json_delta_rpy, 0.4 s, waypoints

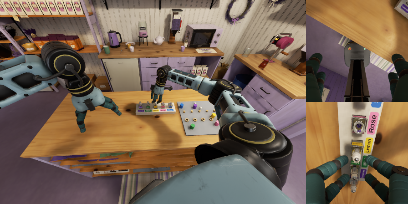R 531 -325 120, 10 20 -97, -90 43 0, 27, tips 19 -22 131, 19 22 131, -19 22 131, -19 -22 131. L 409 8 313, 0 0 -100, 0 -100 0, 112, tips 19 66 131, 19 -66 131, -19 -66 131, -19 66 131. Head -33 47. Camera 113 -36 636, 57 -37 -73, -54 -84 0

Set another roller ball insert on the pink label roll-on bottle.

{"right": {"position": {"x": -51.9, "y": -138.8, "z": -3.5}, "rotation": {"roll": -4.9, "pitch": 2.4, "yaw": -31.1}, "thumb": {"thumb_x": 0.0, "thumb_y": -0.2, "thumb_z": 0.0}, "index": {"index_x": 0.0, "index_y": 0.3, "index_z": 0.0}, "middle": {"middle_x": 0.0, "middle_y": -0.6, "middle_z": -0.1}, "ring": {"ring_x": 0.0, "ring_y": -0.1, "ring_z": -0.1}}, "left": {"position": {"x": -0.3, "y": -0.4, "z": 0.1}, "rotation": {"roll": 0.0, "pitch": 0.0, "yaw": 0.1}}}
